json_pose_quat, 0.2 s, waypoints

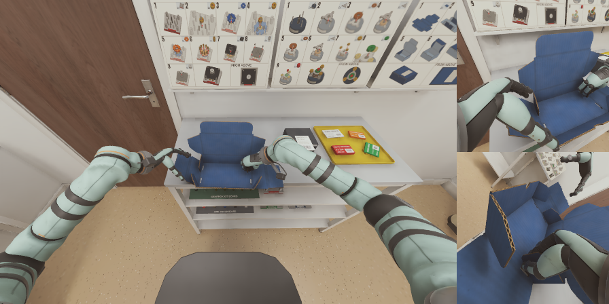R 478 -82 15, 23 1 -97, 11 99 4, 0, tips 14 32 104, 17 42 104, 3 41 103. L 415 148 127, -5 -66 -75, -100 2 5, 81, tips 13 11 103, 18 -89 104, 3 -90 105. Base. Head 0 45. Camera 114 1 550, 65 0 -76, 0 -100 0
{"right": {"position": [0.478, -0.082, 0.015], "rotation": [0.113, 0.056, 0.992, 0.014], "gripper": 0.000, "thumb": [0.014, 0.032, 0.104], "index": [0.017, 0.042, 0.104], "middle": [0.003, 0.041, 0.103]}, "left": {"position": [0.415, 0.148, 0.127], "rotation": [0.269, 0.662, -0.660, 0.232], "gripper": 0.081, "thumb": [0.013, 0.011, 0.103], "index": [0.018, -0.089, 0.104], "middle": [0.003, -0.090, 0.105]}, "base": [0.000, 0.000, 0.000], "head": [0.001, 0.780]}

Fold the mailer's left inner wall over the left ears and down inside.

{"right": {"position": [0.477, -0.083, 0.007], "rotation": [0.111, 0.053, 0.992, 0.011], "thumb": [0.016, 0.057, 0.091], "index": [0.017, 0.027, 0.096], "middle": [0.004, 0.035, 0.100]}, "left": {"position": [0.422, 0.149, 0.127], "rotation": [0.272, 0.656, -0.665, 0.230], "thumb": [0.013, 0.010, 0.104]}}
